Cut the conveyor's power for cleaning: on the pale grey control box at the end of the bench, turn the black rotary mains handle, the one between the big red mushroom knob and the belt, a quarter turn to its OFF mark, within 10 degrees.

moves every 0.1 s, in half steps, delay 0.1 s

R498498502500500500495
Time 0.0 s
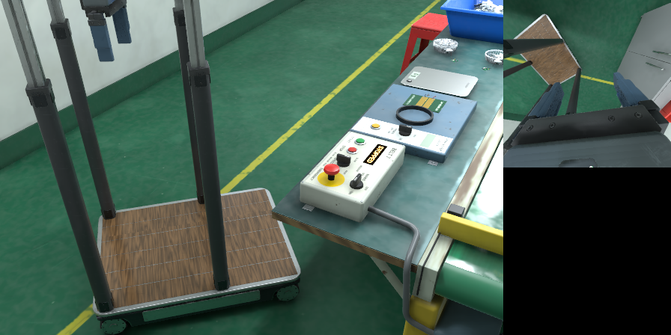C535 R426598499502600498487498401094e504547542

R508502500498504500500
R522510501496508498491
R544518499492516496500
R562526497490522494495
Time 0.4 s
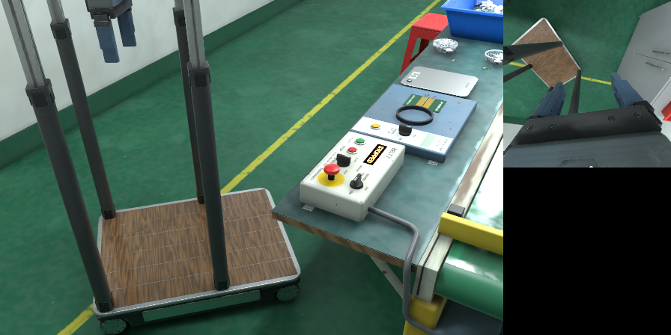C535 R430600498502600495482496402085e507547542

R578532498488526494500
R590536498486530494495
R596534498486532492500
R598534498486532492496
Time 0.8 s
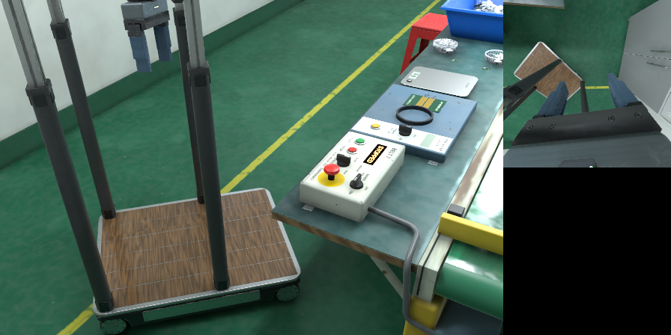C535 R451609497505598483459487410075e529548546

R596534498486530494500
R596534498486528494495
R596534500488528492500
R596532500488530492496
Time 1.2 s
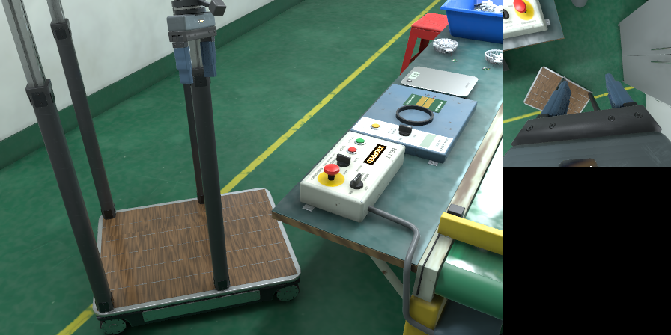C535 R473617497505596472439481423066e550551554

R596532498486530494500
R596532500486528494495
R596532500486528492500
R596532500486530492495
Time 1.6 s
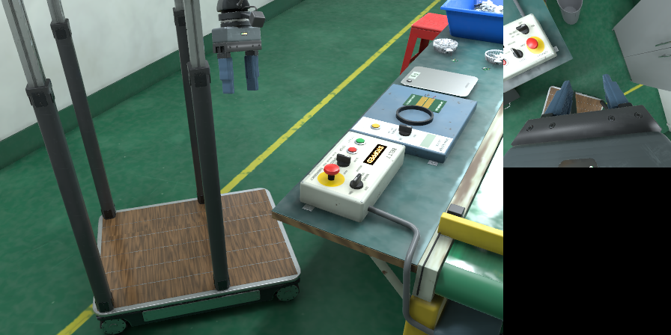C535 R492623496503592462424477439057e564554563

R594534500488530494500
R594532498486530494496
R594534498486532494500
R592532498486532492495
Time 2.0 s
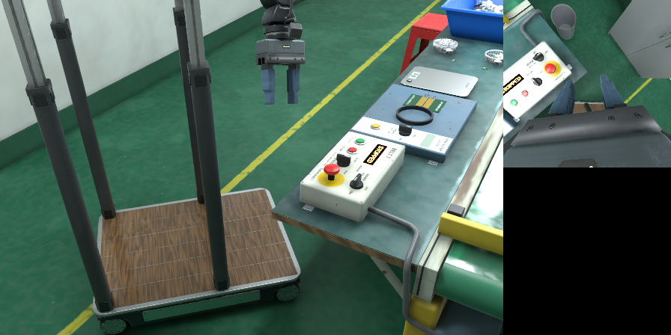C535 R513631496497588452411476461049e580559579

R590534498484532492500e550522577
R586534498484532494496e542520573
R582534498484532494500e534522565
R576532498484534492495
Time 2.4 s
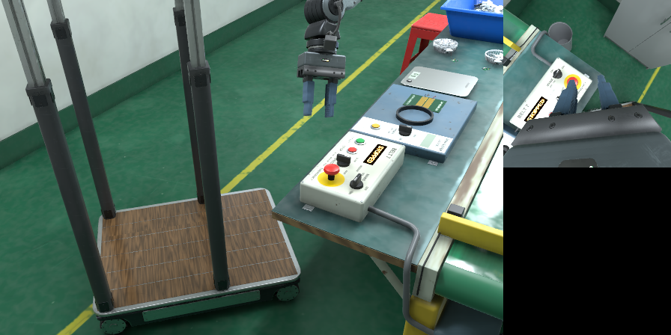C535 R533639495489582444403478487040e591565595

R568534496484534492500
R562534495484532494496
R552532495486532494500
R546532493486534492500e504504510
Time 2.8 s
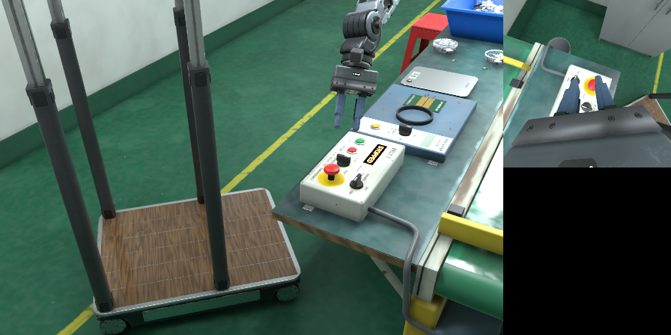C535 R548648494479576439402484513031e596569605

R538530491484534492500e504520508
R528530491482532492500e508552518
R518530492484530494500e506580520
R508526492488528494500
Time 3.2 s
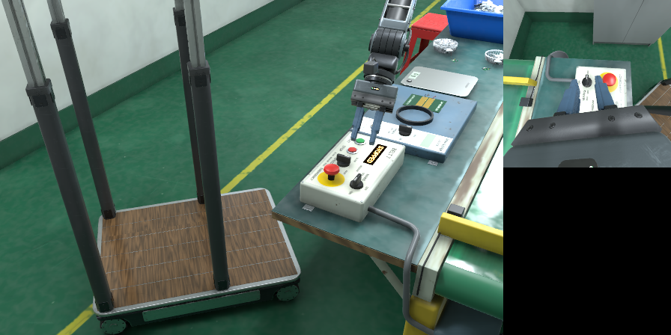C535 R556655492468570437408492538031e597575608

R500518492490522494500
R496514496492516496500
R496506496494512496500
R496504498496508498500
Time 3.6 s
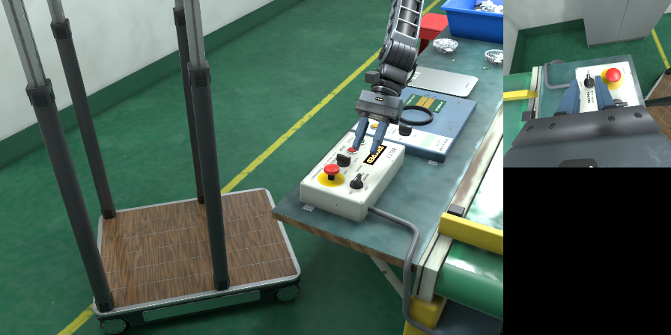C535 R557660490460567438415499553031e597591611

R496502498
hold
hold
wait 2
R496496502
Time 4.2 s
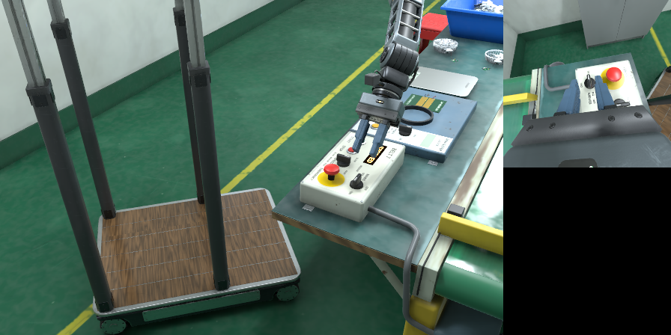C535 R557661490459567438416499554031e596593611

R496494502
R496494502
hold
hold
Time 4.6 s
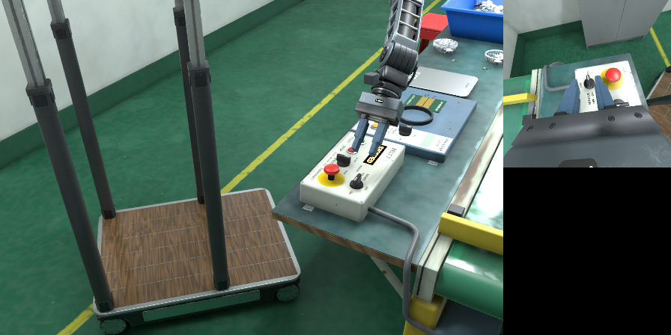C535 R556660490459567438416499554031e597592611

hold
R494508494
R488522484498500498500
R485536478
R483542476500500498492
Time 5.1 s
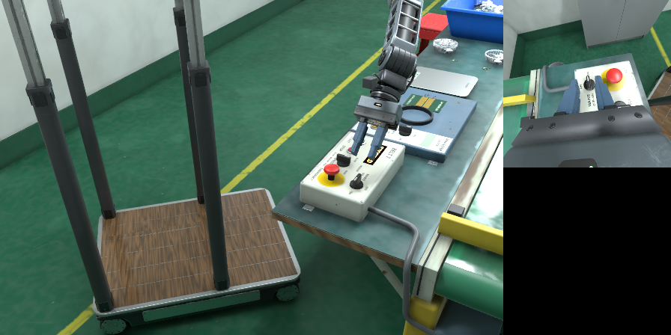C535 R555664488460567437416500554031e595596608

R483538478
R486530482500500500485
R490518488
R492510492
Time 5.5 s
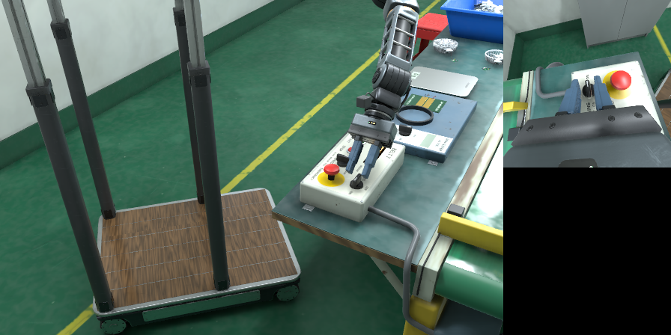C535 R552672483460567438416500554018e591601603

hold
hold
R500496502500500500485
hold
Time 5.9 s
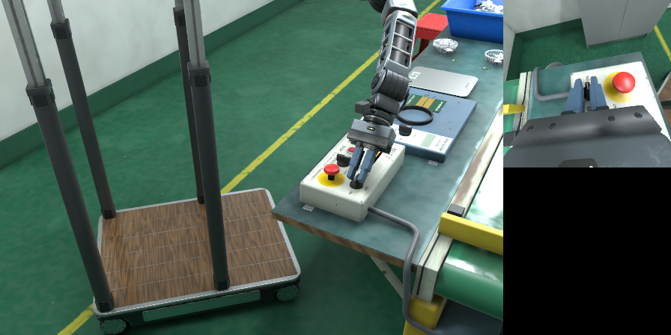C535 R551674482460567438416500554016e591602602

hold
hold
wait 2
R500496500500492498500
R502498500500482498500
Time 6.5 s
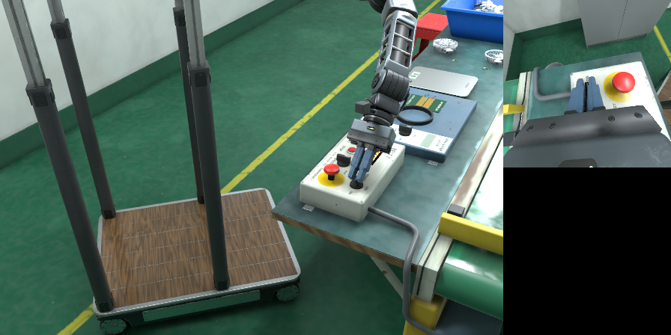C535 R551674482459567438416500555009e591602602

R502498498500478498500e506446482
R502498500500478498500e504460486
R502498500500476498500
R500500500500472498500
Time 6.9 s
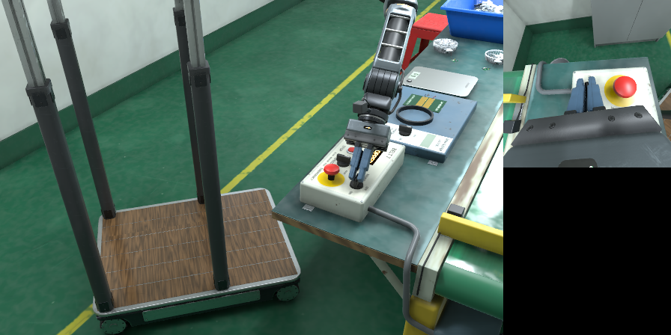C535 R552673482469567432409500542009e592593600

R502500500500468498500e493586538
R502500500500466500500
R502500500500462500500
R502498500498460500500
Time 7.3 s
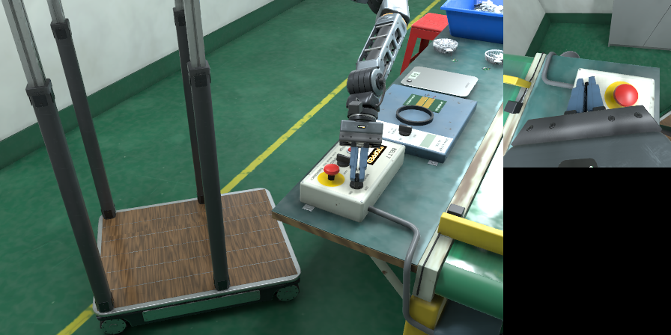C535 R553673482486567427402501519009e591607606

R504498500498462500500
R504498500498462500500
R504498500498460500500e466552491
R504498500498462498500
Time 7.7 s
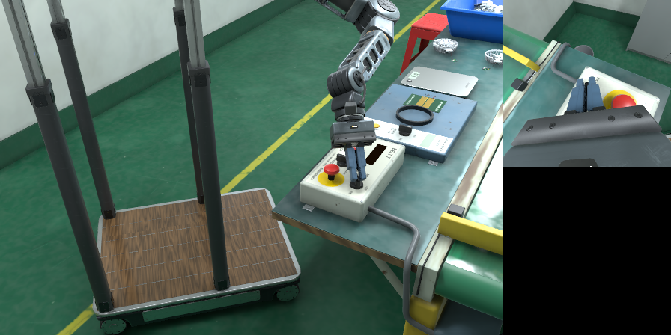C535 R554673482508567426401500489009e584624608

R504498500500462498500e487498466
R504500502500460500500e513430438
R504498502500462498500e514414428
R504498502500462498500e494446436
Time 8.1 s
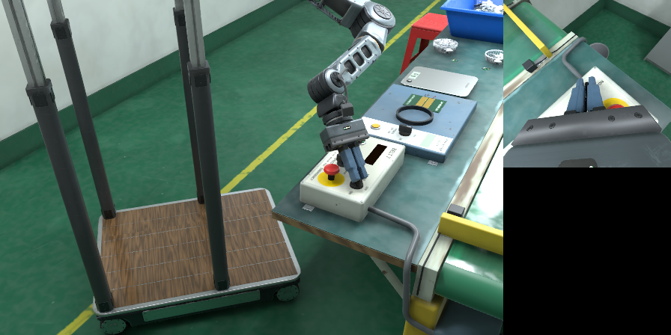C535 R554673482529567431408499460009e582622600

R504498502500460498500e479480445
R504498502502460498500e475482445
R504498504502462498500e475470441
R504498504500464498500e473468443
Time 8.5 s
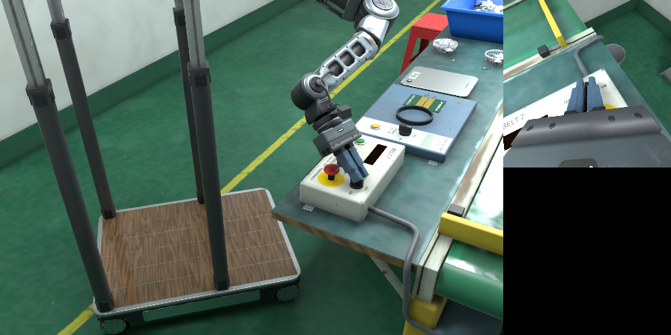C535 R555673483548566443424500435009e579614588

R504498504500466498500e475470451
R504498502500474498500e479476461
R502498502502482498500e485484474
hold
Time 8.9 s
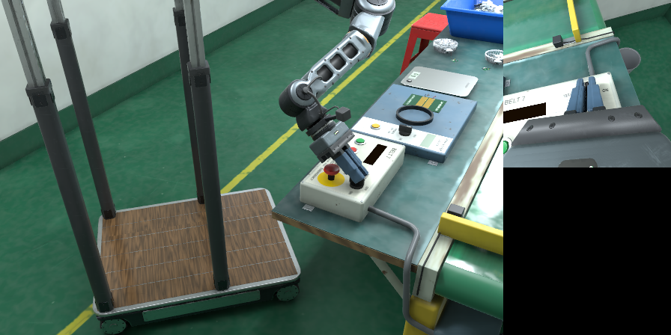C535 R556673483561566457443499418009e573607576

hold
R502496500500500500510e500488494
R502494500500500500513e500482492
Re500488494
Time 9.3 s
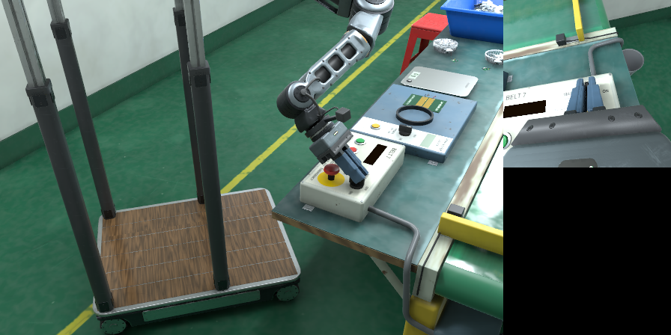C535 R556673483562567458445499417009e573606575

hold
hold
R496494502502500500540
R496484502500500500540e500478492
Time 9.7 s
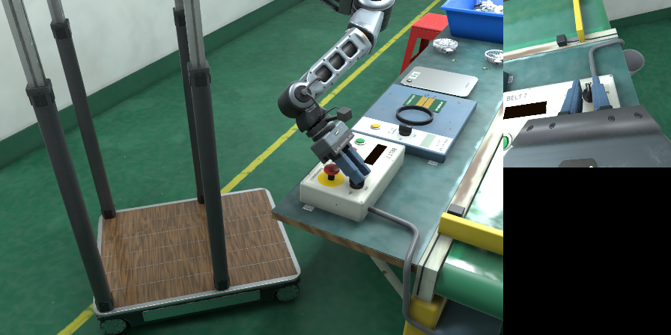C535 R556673483562566459445500417022e573604574

R496470502500500500540e504456488
R492452504500500500540e508454492
R488438508500500500540e510462498
R482426514500500500536e512462502
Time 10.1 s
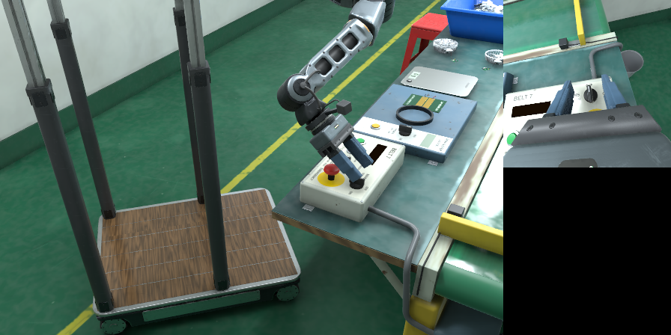C535 R556667483562567459445500417058e574597573

R476422515e510460500
R474430517
R476442515
R480456514e498472494
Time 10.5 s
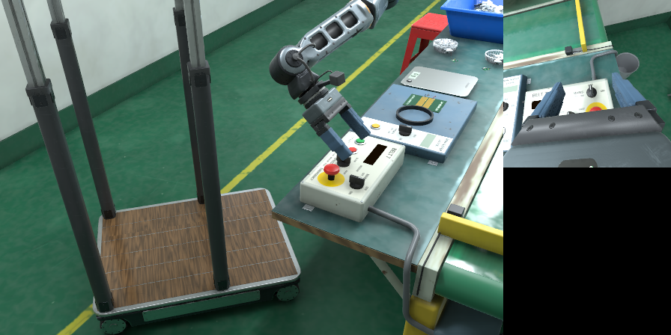C535 R551650487562567459445499417094e576587573

R484472510e496470492
R492484506e496482494
Re500492498
hold
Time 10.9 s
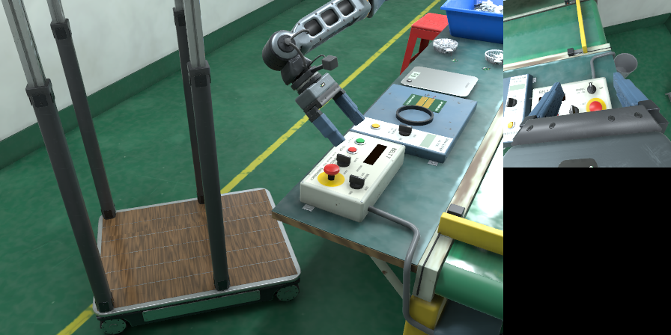C535 R548646488562567459445500417094e576583572

hold
hold
hold
hold
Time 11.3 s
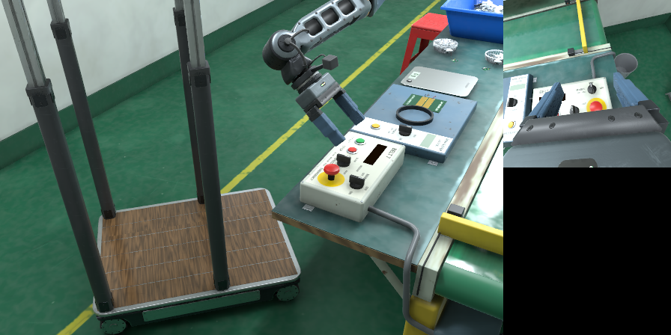C535 R548646488562567459445500417094e576583572

hold
hold
hold
hold
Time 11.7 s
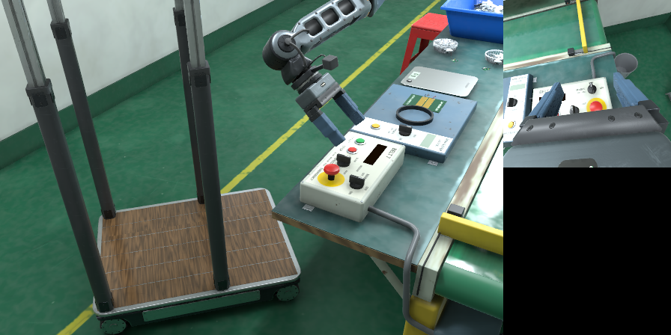C535 R548646488562567459445500417094e576583572

hold
hold
hold
hold
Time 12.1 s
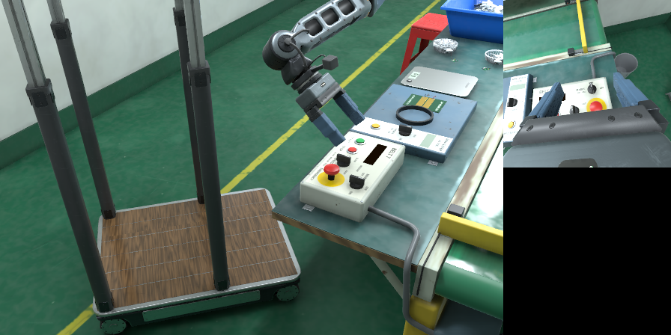C535 R548646488562567459445500417094e576583572

done
